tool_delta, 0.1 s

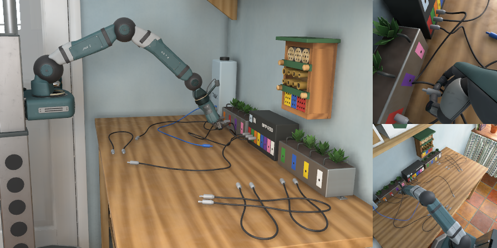R 160 436 1917, 45 61 65, 17 66 -74, 0, tips 18 36 106, 18 58 108, 6 45 63. Base. Camera 479, 0 22 97, 100 -2 0

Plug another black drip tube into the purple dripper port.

R512513516500501500501t504525482i506476482m500500501 B500500500
